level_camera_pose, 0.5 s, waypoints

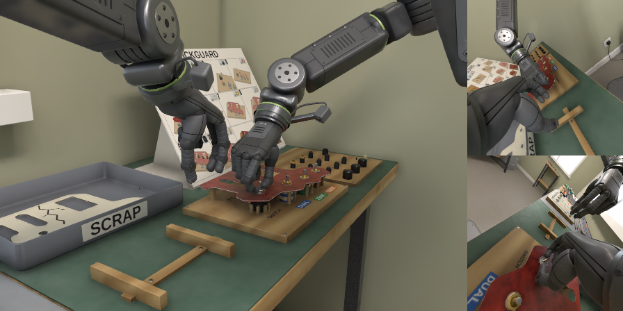R 43 242 655, -3 100 -4, -58 -5 -82, 6, tips 14 27 90, 15 53 91, 5 36 59, -9 34 53, -18 33 48. L -38 164 531, 0 100 0, -52 0 -85, 40, tips 13 -13 104, 20 -66 105, 6 -65 105, -8 -34 56, -18 -33 50. Base. Camera 273, 0 26 96, 100 -1 0
R511561414497600496442495418006t500500500i500500500m500500500r500500500l500500500 L490541383500600500448500415040t500500500i500500500m500500500r500500500l500500500 B500500500

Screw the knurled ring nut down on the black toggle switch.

R511561414496600495429493430009t500497500i500501500m500500501r500500501l500500501 L490541383500600500448500415039i500501500m500499500r499500500
